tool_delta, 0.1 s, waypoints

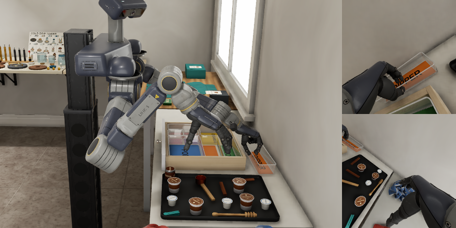R 116 462 1040, 0 100 0, 100 0 2, 96, tips 15 -12 123, 21 106 124, 4 106 125, -13 107 122, -28 104 102. L 373 697 1526, 18 98 1, -98 18 -7, 15, tips 15 -32 124, 23 -61 126, 6 -62 125, -10 -40 66, -22 -39 60. Base. Camera 1531, 1 33 94, 100 -2 0

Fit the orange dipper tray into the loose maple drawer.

R501500500500500500500 L500501505500500500501t500500500i500499500m500500500r500500500l500500499 B499500500
